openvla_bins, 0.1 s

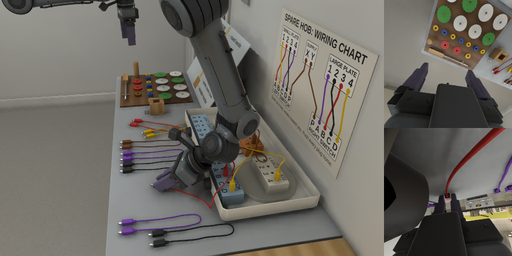R -82 146 828, -71 48 51, -23 53 -82, 17. L -257 -362 1258, -1 84 54, 40 50 -77, 94. Base. Camera 589, 1 -84 -54

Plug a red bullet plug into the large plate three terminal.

128 128 128 128 128 128 0 128 128 128 128 128 128 255 128 128 128
